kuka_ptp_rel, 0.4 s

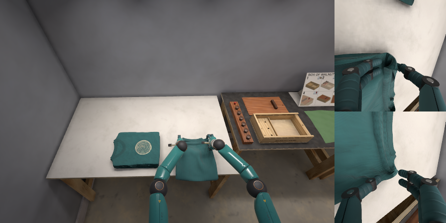R joints 109 29 -83 37 -105 52 -141, 808 -102 64, 58 3 -81, 81 0 58, 36, tips 0 -27 145, 12 26 147, -12 26 147. L joints 108 32 -82 42 -108 54 42, 801 125 55, 57 0 -82, 82 1 57, 37, tips 0 27 145, 12 -26 146, -12 -26 146. Torso joints 403. Base. Camera 137 210 1201, 65 0 -76, 0 -100 -1

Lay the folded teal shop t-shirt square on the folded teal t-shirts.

R: PTP_REL {A1 0.12, A2 0.00, A3 -0.07, A4 -0.17, A5 -0.45, A6 -0.84, A7 0.24}
R: GRIP(34.7)
R: SET_thumb({thumb_x 0.0, thumb_y 1.4, thumb_z 0.2})
L: PTP_REL {A1 0.18, A2 0.00, A3 -0.18, A4 -0.04, A5 -0.72, A6 -0.76, A7 0.47}
L: GRIP(10.7)
L: SET_thumb({thumb_x 0.0, thumb_y -16.3, thumb_z -5.2})
L: SET_index({index_x 0.0, index_y 12.1, index_z -3.2})
L: SET_middle({middle_x 0.0, middle_y 12.1, middle_z -3.1})
